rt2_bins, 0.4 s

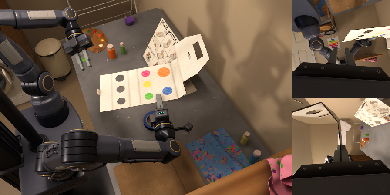R 510 -157 447, 27 96 0, 7 -2 -100, 1. L 290 93 490, 0 -89 -47, 94 -17 31, 21. Base. Camera 298 -717 1250, 17 58 -80, 93 -37 -8

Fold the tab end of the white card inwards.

0 128 131 129 127 125 131 255 139 133 114 125 217 142 181 128 128 128
